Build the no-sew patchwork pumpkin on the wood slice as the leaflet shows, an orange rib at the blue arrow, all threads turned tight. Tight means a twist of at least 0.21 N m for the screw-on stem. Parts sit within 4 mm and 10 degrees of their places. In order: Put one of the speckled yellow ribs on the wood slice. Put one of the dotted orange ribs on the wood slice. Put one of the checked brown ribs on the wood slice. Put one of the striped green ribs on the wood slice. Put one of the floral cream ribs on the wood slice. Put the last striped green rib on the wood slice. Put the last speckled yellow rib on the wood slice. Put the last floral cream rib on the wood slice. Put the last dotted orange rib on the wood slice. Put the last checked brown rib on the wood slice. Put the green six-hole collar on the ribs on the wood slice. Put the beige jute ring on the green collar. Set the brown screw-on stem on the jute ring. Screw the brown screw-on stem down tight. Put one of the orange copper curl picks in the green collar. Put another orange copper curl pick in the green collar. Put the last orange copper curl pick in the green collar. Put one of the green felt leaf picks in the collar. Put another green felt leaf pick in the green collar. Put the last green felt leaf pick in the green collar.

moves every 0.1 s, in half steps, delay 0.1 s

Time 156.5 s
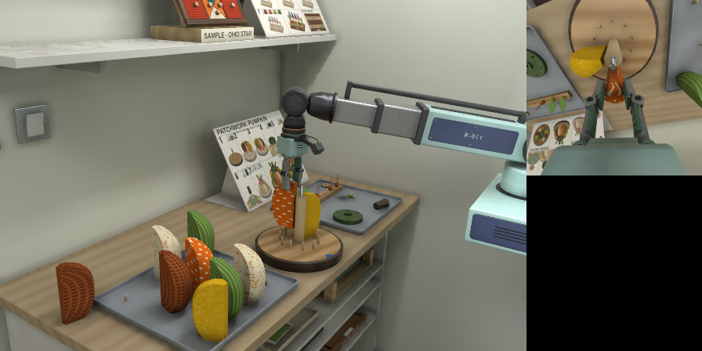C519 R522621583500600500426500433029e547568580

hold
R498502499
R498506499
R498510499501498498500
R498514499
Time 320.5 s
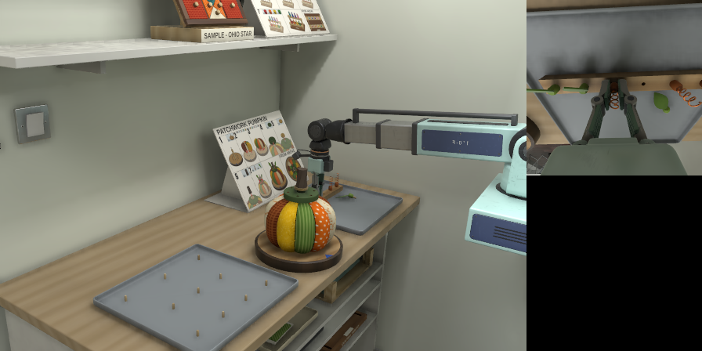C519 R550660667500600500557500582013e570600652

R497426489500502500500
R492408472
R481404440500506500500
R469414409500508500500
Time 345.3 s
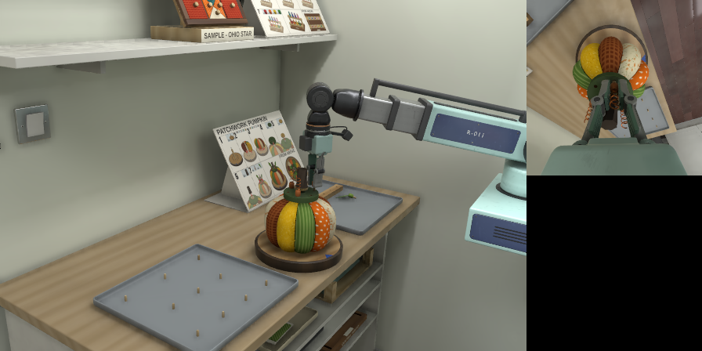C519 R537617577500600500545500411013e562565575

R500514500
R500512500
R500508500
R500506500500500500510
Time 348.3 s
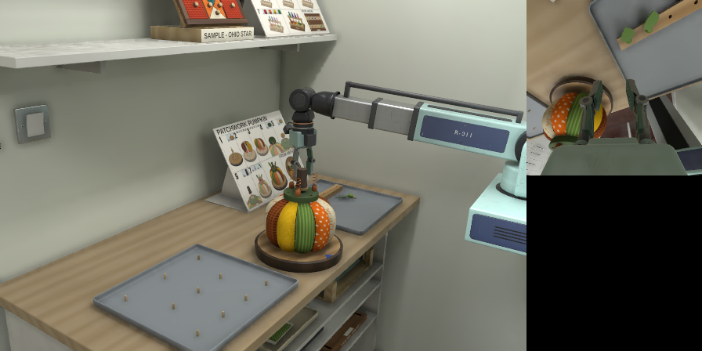C519 R533630634504600496583499556039e554575626

R495570576497442501500
R497566549
R501556525500484500500
R501536511
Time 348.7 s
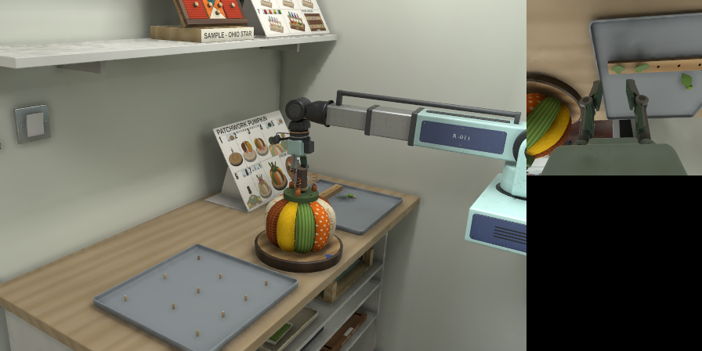C519 R533641647505600496557501582039e552584638

hold
hold
hold
hold
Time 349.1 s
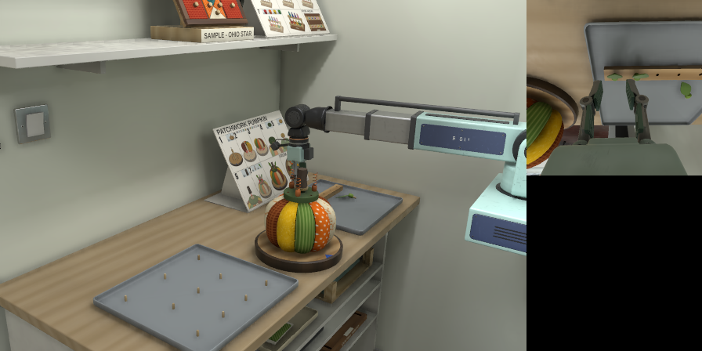C519 R533645649505600496554500584039e552588639

R503520499502504501497
R504540499503508503500
R504554499
R504554499
R502538501
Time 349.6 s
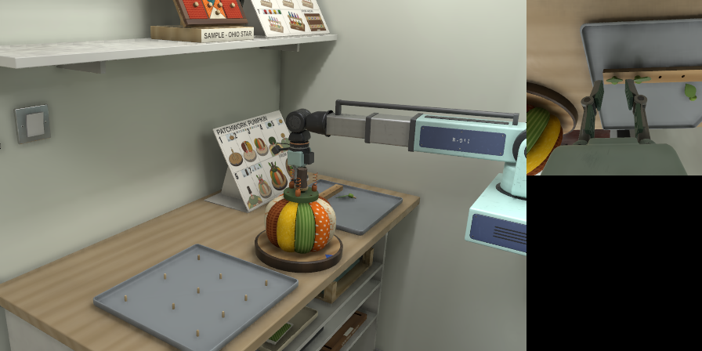C519 R533650649504600497557500582036e553592638

R502520501500502500500
R500508500
R500502500500500500464
R500500500500500500500
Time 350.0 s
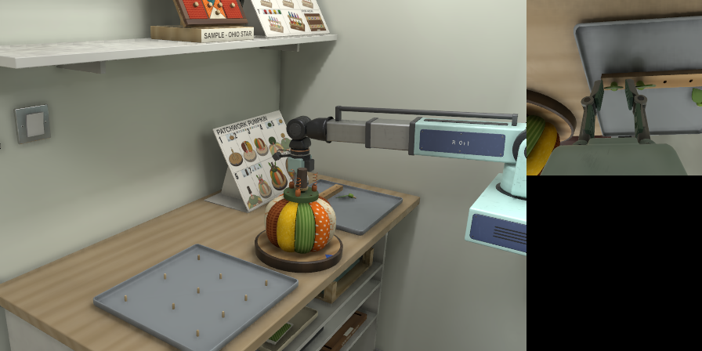C519 R534655649504600498558500582036e553596638

R500500500
hold
hold
hold
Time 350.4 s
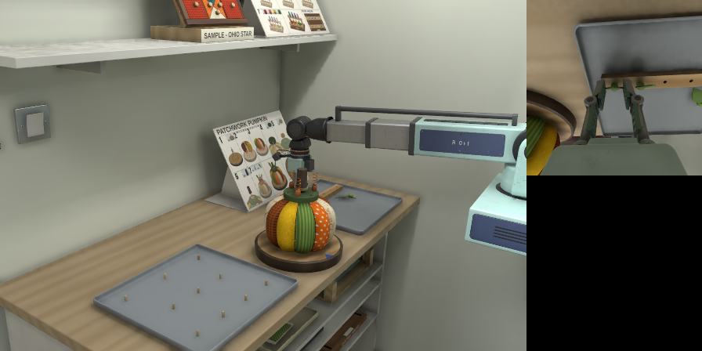C519 R534655649504600498558500582028e553596638

R500478500
R499452497
R496416484500496500500
R494392467500492500500
R485382435499482502500
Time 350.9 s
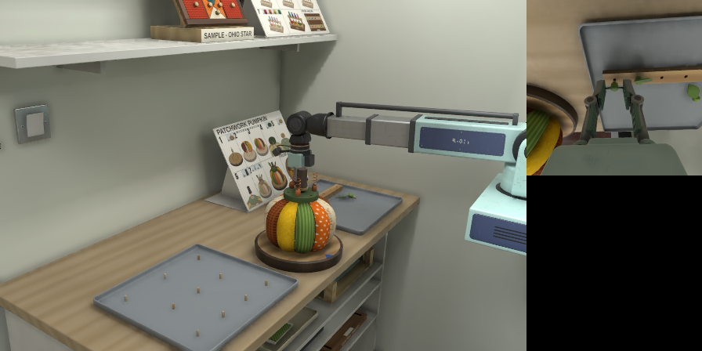C519 R533649648504600498557500582028e553591637

R479384404499472502500
R473392379499462502500
R472398368499458502500
R469400363499456502500
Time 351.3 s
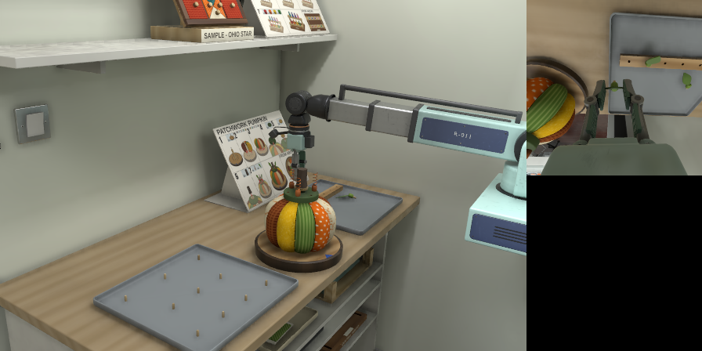C519 R530630636503600498546500589028e551575626

R470402361499456502500
R470402361499454502500
R470402361499454502500
R468402360499454504500
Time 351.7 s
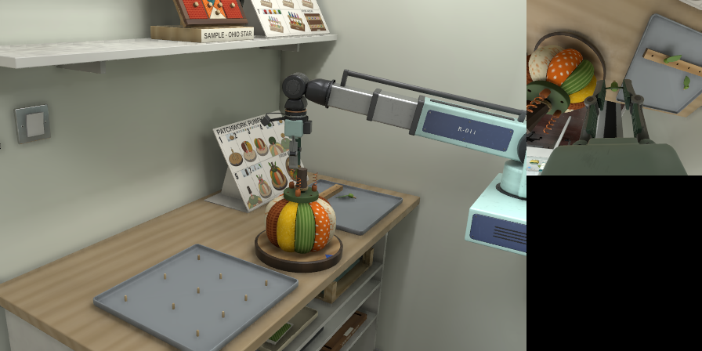C519 R525614614502600499524500597028e548562607

R468404360499456504500
R469410363499458502500
R471426370499460502500
R475464384499464502500
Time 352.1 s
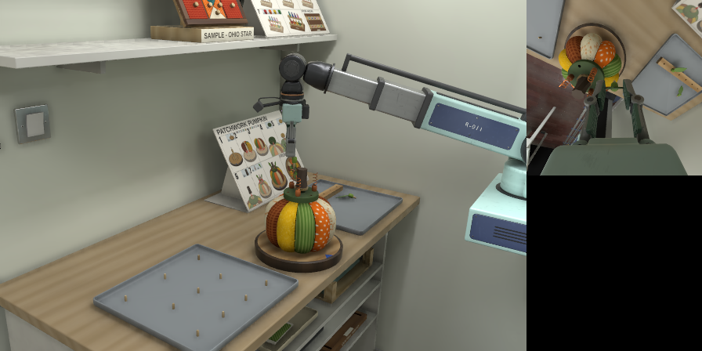C519 R520599592501600500499500600028e544548588

R478510403499472502500
R485556433500480500500
R490584459500488500500
R496586480
